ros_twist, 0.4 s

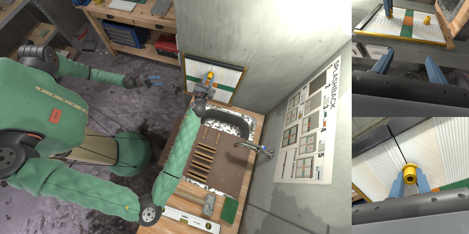R 905 125 318, 48 88 0, 86 -47 -18, 26. L 612 240 197, 99 -12 0, 1 8 -100, 70. Base. Camera 735 -379 1053, -5 38 -93, 99 -12 -10

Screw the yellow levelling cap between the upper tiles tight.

right_twist: {linear: {x: -0.001, y: -0.001, z: 0.000}, angular: {x: 0.11, y: 0.21, z: 0.00}}
right_gripper: {position: 0.016}
left_twist: {linear: {x: -0.001, y: 0.000, z: 0.000}, angular: {x: 0.00, y: 0.00, z: 0.00}}
left_gripper: {position: 0.070}
cmd_vel: {linear: {x: 0.000, y: 0.000}, angular: {z: 0.000}}
